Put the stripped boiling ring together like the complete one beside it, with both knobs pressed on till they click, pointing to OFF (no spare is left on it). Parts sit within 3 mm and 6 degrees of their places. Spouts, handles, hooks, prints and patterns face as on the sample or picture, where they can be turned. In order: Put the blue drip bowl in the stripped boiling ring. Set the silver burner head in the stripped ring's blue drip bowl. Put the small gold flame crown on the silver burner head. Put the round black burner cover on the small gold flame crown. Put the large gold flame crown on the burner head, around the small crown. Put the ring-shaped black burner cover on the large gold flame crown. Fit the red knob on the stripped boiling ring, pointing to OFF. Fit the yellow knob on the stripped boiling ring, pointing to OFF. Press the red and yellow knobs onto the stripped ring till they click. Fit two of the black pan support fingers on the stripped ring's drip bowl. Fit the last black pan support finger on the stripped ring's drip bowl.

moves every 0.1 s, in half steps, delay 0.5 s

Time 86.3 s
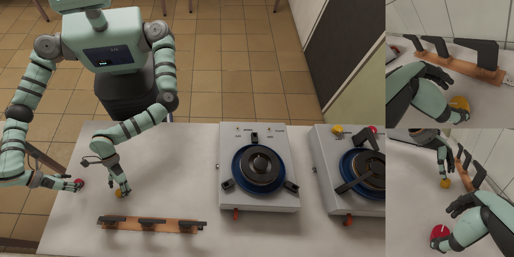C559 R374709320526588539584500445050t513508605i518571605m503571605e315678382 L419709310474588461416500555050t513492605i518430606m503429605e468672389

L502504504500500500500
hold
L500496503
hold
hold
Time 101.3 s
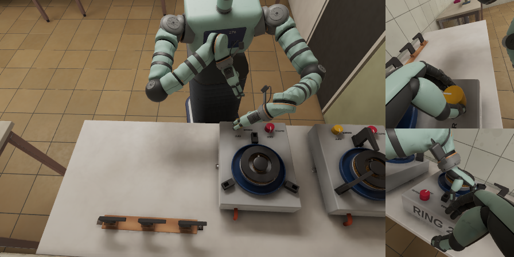C559 R542672401549587502502502400044t513511605i518567605m503568605e459664396 L539687371478590539585498553029t513483604i517442605m503441605e617669417

hold
R500498503
hold
L499498502
L499508502500500497500
L498518503
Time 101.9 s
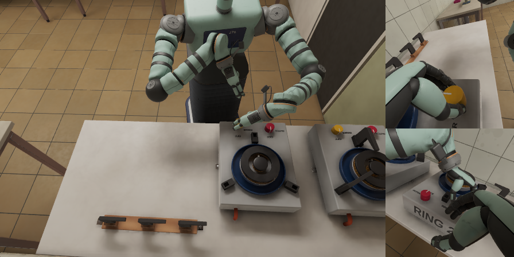C559 R543672402549587503502502400044t513511605i518567605m503568605e459663396 L540687371478590539585498553029t513483604i517442605m503441605e617669417

L498520503500498497500
L499516502
L499512502498500499500
L500512503
L500512503
L499508502
L499504502
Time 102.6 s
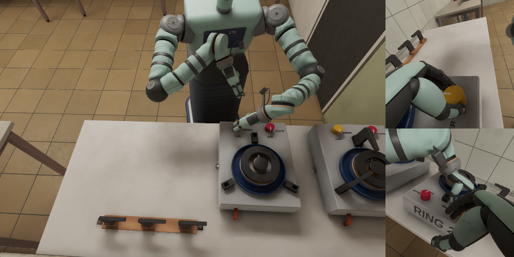C559 R543672402549587503502502400044t513511605i518567605m503568605e459663396 L539690371479590539585497553029t513483604i517442605m503441605e617670417

hold
hold
L499498502
hold
hold
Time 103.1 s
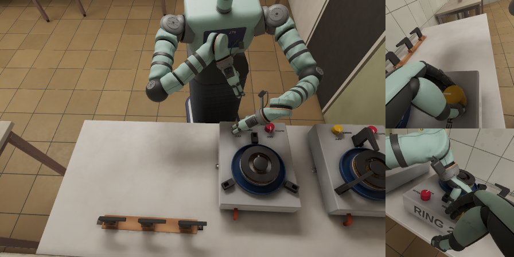C559 R543672402549587503502502400044t513511605i518567605m503568605e459663396 L539695371480590538584497554029t513483604i517442605m503441605e617673418

hold
Lt500486497i500510497m500505499
Lt500494499i500504499m500502499
Lt500501500i500499500m500499500
Lt500501500
Lt500501500i500498500m500498500
Lt500501500i500497500m500497500
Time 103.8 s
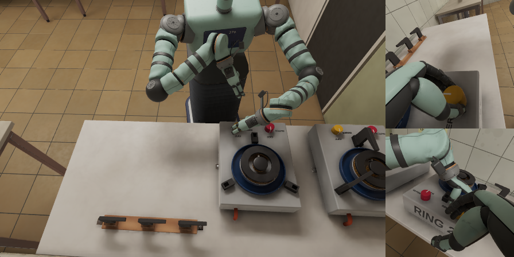C559 R543672402549587503502502400044t513511605i518567605m503568605e459663396 L539695371480590538584497554029t513483604i517442605m503441605e617673418

Lt500504500i500495500m500495500
Lt500506500i500492500m500494500
Lt500504500i500494500
Lt500501500i500497500
L500496503m501499500
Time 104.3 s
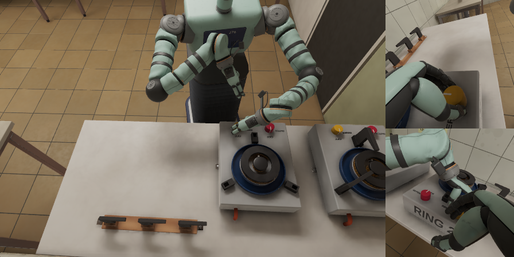C559 R543672402549587503502502400044t513511605i518567605m503568605e459663396 L539695371480590538584497554032t513485604i518441605m503440605e617673418

L500488503
L500480503
L500470503
R499498502 L500464503
R499506489499500504500 L518472503491500495500
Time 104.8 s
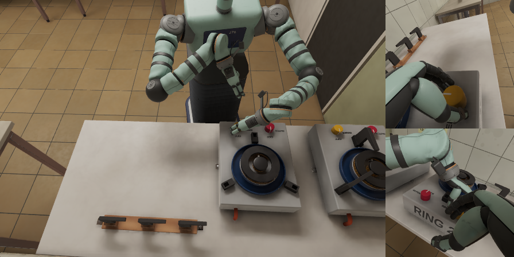C559 R543672402549587503502502400044t513511605i518567605m503568605e459663396 L539695371480590538584496554045t513490605i518433605m503433605e617673418

R499516472500500510500 L539486505482500491500
R500528457499500514500 L555494507475502486500
R498538443498502519500e503542510 L564496509472502484500
R498542438497502520500 L567498509471500482500
R498542438497500520500 L565498507469500481500
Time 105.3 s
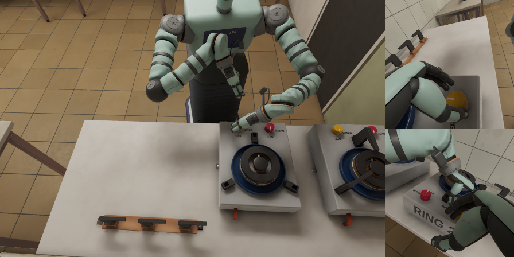C559 R543672402549587503502502400044t513511605i518567605m503568605e459664396 L539690371480590538584497554044t513489605i518433605m504433605e617669417

R498536448497500518500 L564498509469502481500
R496526459497500513500 L564498509471502482500
R497514478497500508500 L562500508471502482500
R499504494 L559500508472502484500
L548500507478500486500
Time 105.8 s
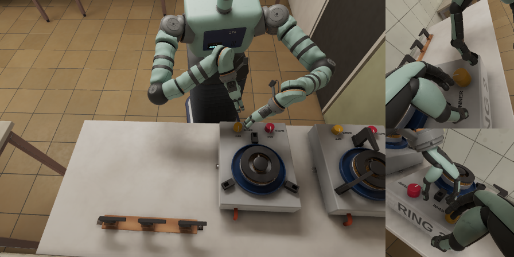C559 R542682388536593502501501400044t513511605i518567605m503568605e459671398 L555688372492599515584498554044t513489605i518433605m504433605e630667424

L536500505483500489500
L520498503491500493500
L506498502497500498500
hold
hold
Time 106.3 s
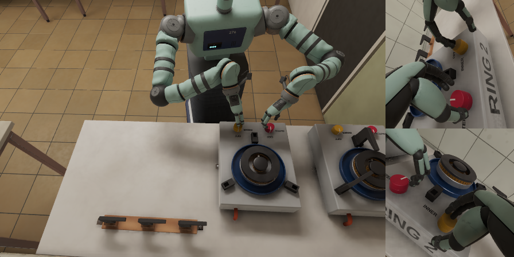C559 R541689378526597500502500400044t513511605i518567605m503568605e460675399 L572689372507599489585500553044t513489605i518433605m504433605e642667435

hold
hold
hold
R496496502 L496496502
hold
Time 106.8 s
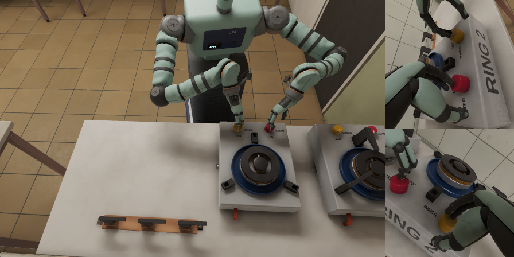C559 R542689378526597500502499400044t513511605i518567605m503568605e460675399 L579689373513597478585500553044t513489605i518433605m504433605e646667439

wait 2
R500504503502500501500 L499504502e494514498
R499510504 L500510500
R499512504 L500512500
R499514502 L500516500
R500518500 L500522500
R500522500 L501526498
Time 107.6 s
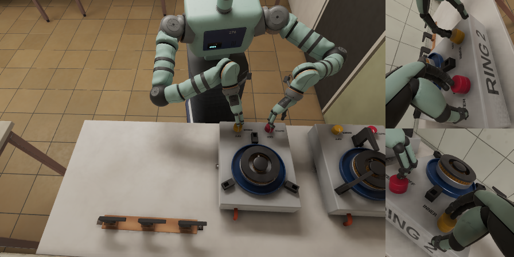C559 R541688378526597500502499400044t513511605i518567605m503568605e460675399 L579689373513597478585500553044t513489605i518433605m504433605e646667439

R500526500 Li502499501
R501528498506500499500m499499503 L504522495
R501528498
hold
Rm498499505
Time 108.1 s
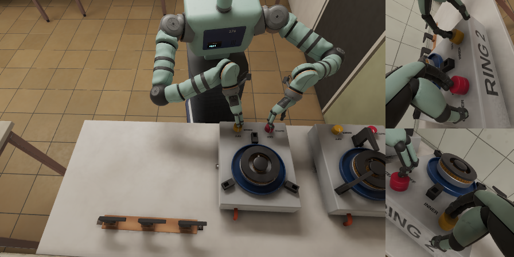C559 R541690379526597499502498400044t513511605i518567605m504569604e460676400 L578690373512596477585502553044t513489605i516433605m504433605e645670440

Rm497499506 Li503499502
R502524501t500503500i499497500m498499505
R502516501t500505500i499496500m498497503 L504512495
R502506501 L504502495i504498501
R502490501i500498500e505494496 L501488496i504498501
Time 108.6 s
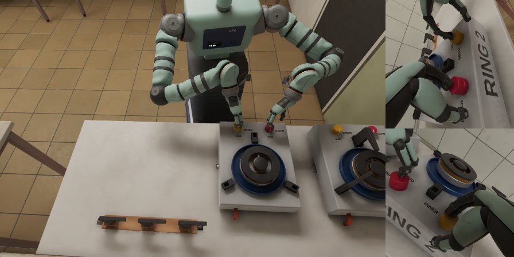C559 R541691379526597497502496400044t513511604i518567605m505568602e460677400 L578691373511596476585503553044t513489605i516433604m504433605e645671440

R500476500506502499500m499497502e506486495 L500470500
R498472486504514498500t500502500i500499500m500501501 L499452504
R495474471503524500500t500509498i500493499m500499499 L499448507i498501499
R493480460500530500500t499500500i500499500m500498500 L498466506
R494484452500532500500t500498500i500501500
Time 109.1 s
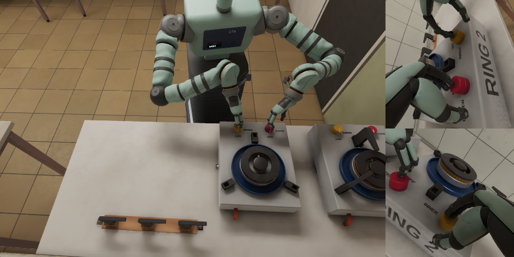C559 R541690378525597499502498400038t513515605i517564605m504567604e460676400 L578690372512597477585502553044t513489605i518433606m504433605e645670440

R494486450500534500500
R494484450499534502500
R495482451499532502500
R494482452500532500500e531480496
R494482452500534500500e534482498
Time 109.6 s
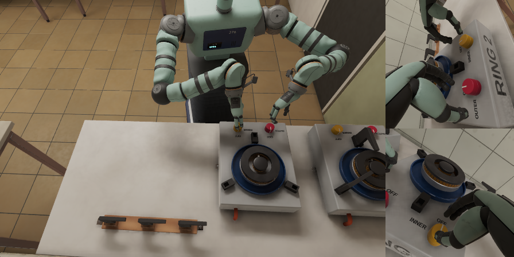C559 R541685370525597496483500401031t513519604i517560605m503564605e463670397 L578681373514597478585500553044t513489605i518432606m504433605e645663437

R495484451500534500500
R495484451499532502500
R494484452497532500500
R493486460497528500500
R495488471500522500500
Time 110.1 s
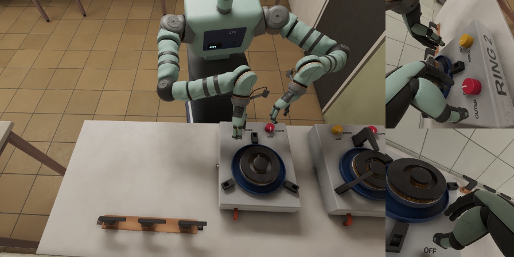C559 R539681355522597489453501412034t513516604i518563605m503563605e470661395 L579681372514597478585500553044t513489605i518432605m504433605e645663437

R497492485500512500500
hold
hold
hold
hold
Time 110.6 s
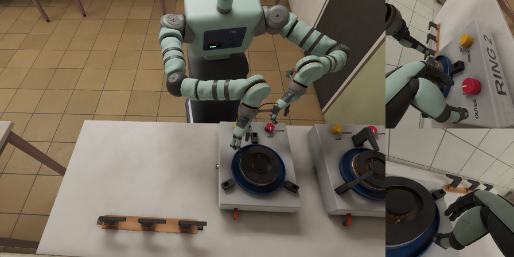C559 R538677342517597484429500429034t513516604i518563605m503563605e480654395 L579681372513597478585500553044t513489605i518432605m504433605e645663437

hold
R496498502
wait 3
R498514506498502499500
R498530506
R498534503
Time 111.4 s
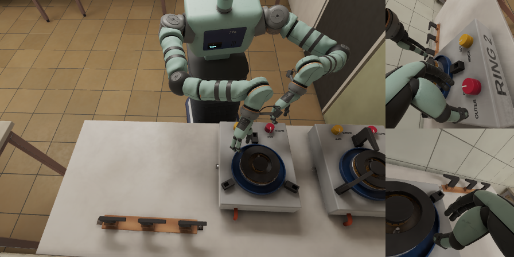C559 R538677340516597483427500432034t513516604i518563605m503563605e483653395 L579681372513597478585500553044t513489605i518432605m504433605e645663437

R499530502
R502518501
R506504499
R505498496
R505496496
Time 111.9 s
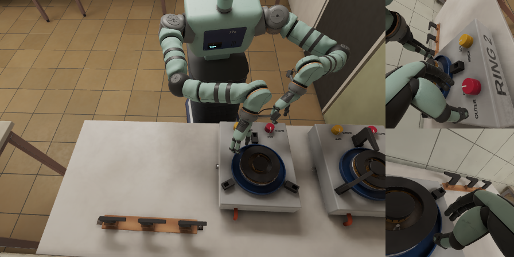C559 R538682340517597482426500432034t513516604i518563605m503563605e482655395 L579681372513597478585500553044t513489605i518432605m504433605e645663437

hold
hold
hold
hold
R496498505
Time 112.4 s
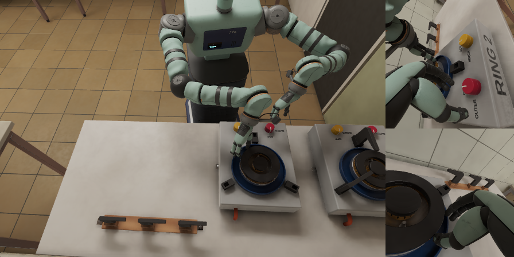C559 R540685339517597482426500432034t513516604i518563605m503563605e483657396 L579681372513597478585500553044t513489605i518432605m504433605e645663437

R494498505
R492496507
R491496508
hold
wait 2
R498486503t500501500i500499500m500498500 L499496484498488496500t500495500i500505500m500505500
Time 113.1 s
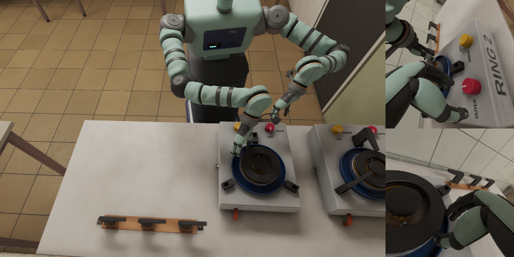C559 R540686339517597482426500432035t513516604i518563605m503563605e484657396 L579681372513597478585500553044t513489605i518432605m504433605e645663437

R498474503t501510499i500494499m500496499 L498494466498476493500
R498466503t500502500i500499500m500498500 L499494456496470492500t500495500i500505500
R493464502500498500500t500506499i500496499m500497499 L498494453496466492500t500495500i500505500m500504500
R483480492497488498500t501518494i500488497m500492498 L499494452496466492500t500496500
R473498482495476494500t500501500i500499500m500499500 L499494449495466491500m500501500
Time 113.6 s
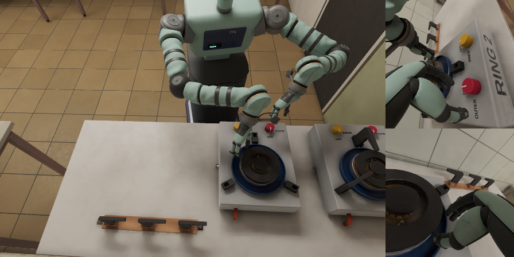C559 R539685340517597482426500432034t513516604i518563605m503563605e483658396 L579681372514597478584500554044t513489605i518433605m504433605e645663437

R464506475496468492500t501510498i500494499m500496499 L499494449495464491500t501485497i499510498m500505499
R461506472497466490500t499489503i500506502m500503501 L498494450495464491500t500497499i500503499m500501500
R461506472496466489500 L498494450495466491500t500501500i500499500
R462508471494466488500 L499494449496466492500i500495501
R462508471495466491500 L501494450496466492500
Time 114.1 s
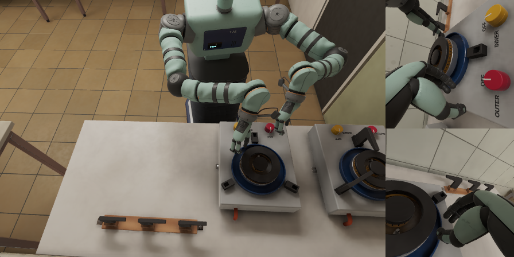C559 R537679338519596482431500428013t514529602i518553603m503556604e481655395 L580681359527595482564496577030t513482605i518440606m504440605e639659429

R462508471495464491500i500501500 L501494450495466491500
R464510472496464489500 L502494448495464491500
R464512472496466489500 L502494448495464491500
R466514472497466490500 L501494450495466491500
R466514472497466490500 L502496451495466491500
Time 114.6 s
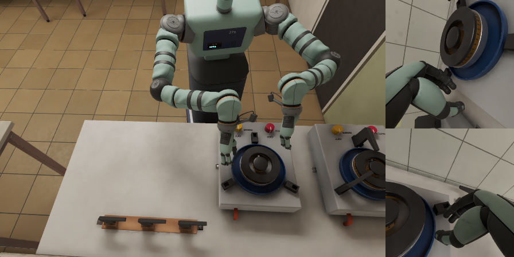C559 R528682330533593487458502409025t513520604i518558605m503558605e463661395 L580680344539591490535495594025t513479604i518442605m504441605e627656419

R468516473497466490500 L501496456496470492500
R470518477497468490500 L501494463495474494500
R478514483499474492500 L502494481
R486510489499482494500 L501496498498496499500
R495504496500490497500 L504498505
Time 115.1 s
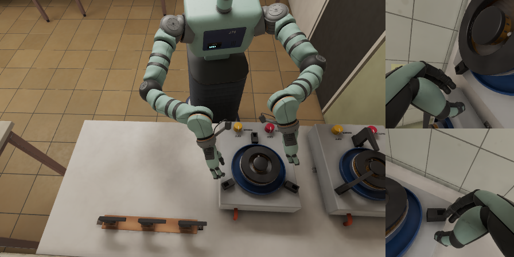C559 R518686321544590497490502401027t513520604i518559605m503559605e452666398 L581679330548588502502497600026t513480604i517441605m504441605e609652411

hold
hold
hold
hold
hold
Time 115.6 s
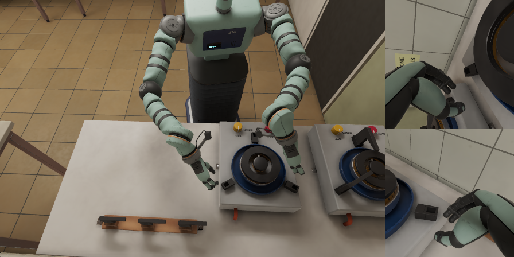C559 R512690316550586507513501401027t513520604i518559605m503559605e451669399 L581679323551586508486499599026t513480604i517441605m504441605e593648408

R502494504 L504496505
L505496506
R503496502 L504498508
R503496502
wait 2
R499496504 B501498499
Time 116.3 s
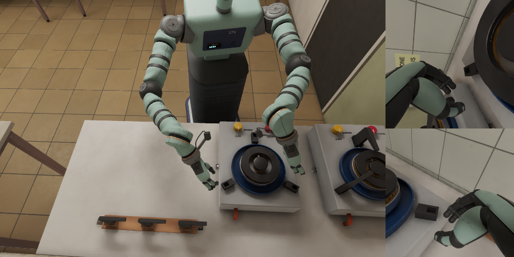C559 R512690316551586508515501401027t513520604i518559605m503559605e451669399 L582679323551586508486499599026t513480604i517441605m504441605e593648408

B505491497
B510481493
L493498499 B515471490
B520462486
B524454483
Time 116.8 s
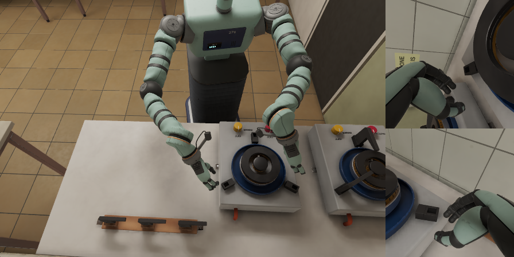C559 R512690315551586508514501401027t513520604i518559605m503559605e452669399 L582679323551586508486499599026t513480604i517441605m504441605e594649408

B526448481
B528444480
B529443480
B529444480
B527446480
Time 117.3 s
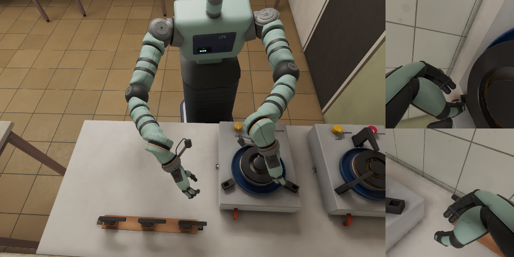C559 R492690307551586506511501401027t513520604i518559605m503559605e437669394 L561679312551586506490499600026t513480604i517441605m504441605e579648398

B525451482
B522457485
B518465487
B513475490
B508485495
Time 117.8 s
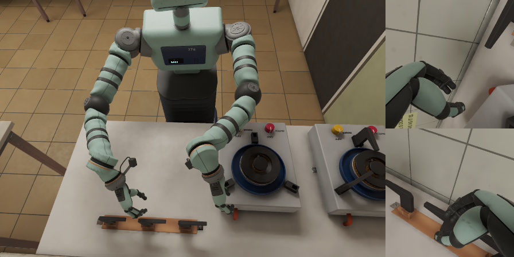C559 R447691291551586502503501400027t513520604i518559605m503559605e400669382 L517679291551586502498499600026t513480604i517441605m504441605e542649376

hold
hold
hold
hold
hold
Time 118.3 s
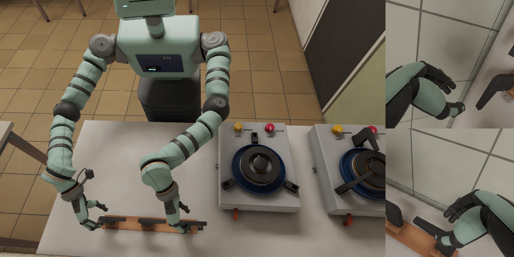C559 R418691283552586500498501400027t513520604i518559605m503559605e373669376 L488679280552586500503499600026t513480604i517441605m504441605e515649362

hold
hold
hold
hold
hold
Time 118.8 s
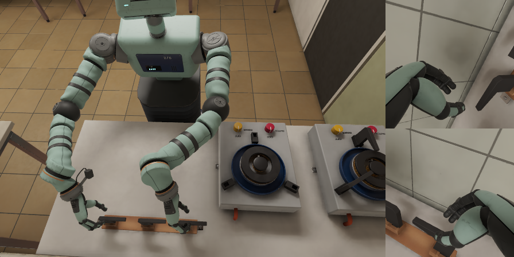C559 R418690284551586500498501400027t513520604i518559605m503559605e371669376 L488679280551586500503499600026t513480604i517441605m504441605e513649361

R500508503500502500500 L501516506
R498518503500504500500 L499536504500502500500
R498520503500504500500 L499554504
R500516503500504500500 L499560504499502502500
R500508503 L499554504
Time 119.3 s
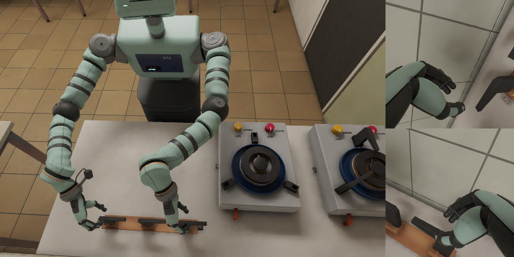C559 R418690284551586500498501400027t513520604i518559605m503559605e371669376 L488679280551586500503499600026t513480604i517441605m504441605e513648361

L501540506500502500500
L502520504
hold
R502496504 L501498506
hold
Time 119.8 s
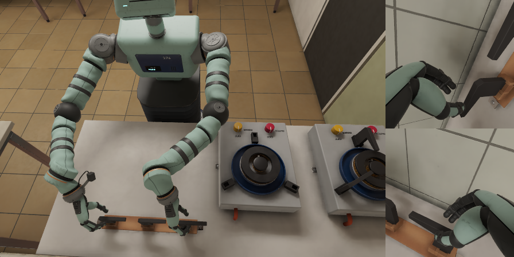C559 R417695283551586498495501400027t513520604i518559605m503559605e371671377 L487692280551586499504499600026t513480604i517441605m504441605e514655361

R502500504 L502500504
R500514503 L500514503499502502500
R502528501499500502500 L499528504
R502534501 L502534504
R500532503 L502530504
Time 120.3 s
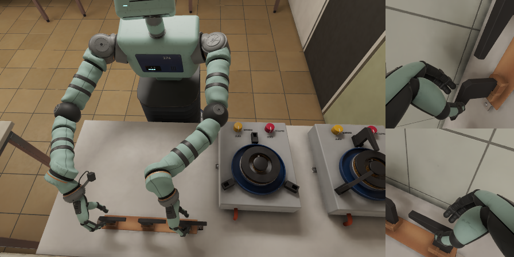C559 R417695283551586498495501400027t513520604i518559605m503559605e371671377 L487696280551586498505499600026t513480604i517441605m504441605e514658362

R502516504 L502516504
hold
R502496504
hold
Rt500503500i500498500m500498500 Lt500498500i500503500m500502500
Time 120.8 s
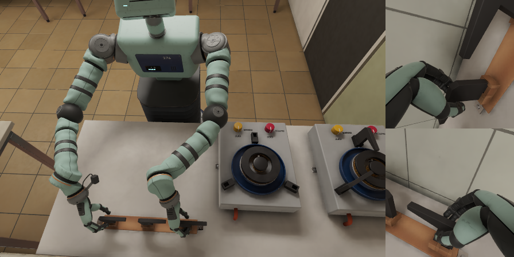C559 R417701283551586498495501400027t513520604i518559605m503559605e372674377 L487702280550586498506499600026t513480604i517441605m504441605e514661362

Rt500505500i500496500m500496500 Lt500495500i500505500m500504500
Rt500505500i500496500 Li500505500
Rt500504500i500496500m500496500 Lt500496500i500505500m500504500
Rt500504500i500496500m500496500 Lt500497500i500505500m500504500
Rt500504500i500496500m500496500 Lt500497500i500505500m500504500
Rt500504500i500495500m500496500 Lt500497500i500506500m500504500
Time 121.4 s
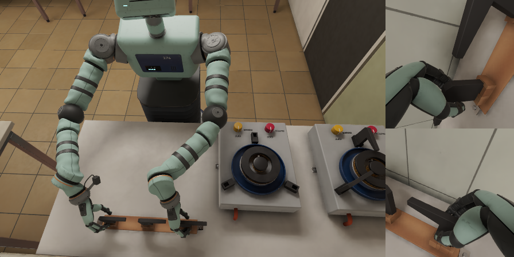C559 R417704283551586498495501400026t513520604i518559605m503558605e372675378 L487705280551586498506500600026t513480604i517441605m504441605e514662362

Rt500504500i500495500m500496500 Lt500496500i500503500m500504500
Rt500504500i500495500m500496500 Lt499498500i500500499m500504500
Rt500504499i500498499m500499500 Lt500501500m500504500
Rt501511496i500495497m500498498 Lt500496499i500505499m500500499
Rt502517493i499491496m500496497 Lt501489497i500510498m500502499
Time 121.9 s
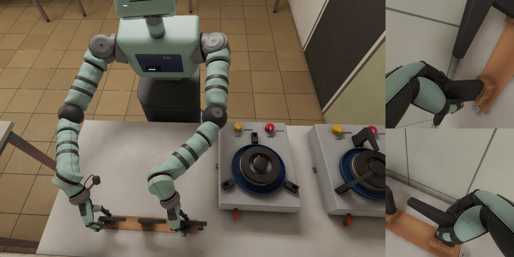C559 R417704283551586498495501400013t513527604i518552605m504552605e372675378 L487705280550586498506500600013t513474604i517449606m504447605e514662362

Rt502517493i499490496m500495497 Lt502482494i499513496m500503498
Ri499489496m500494498 Lt502482493i499513495m500505498
R500494503i500488496 Li499513495
R502488504 L501490506m500505498
R502480504 L501482506
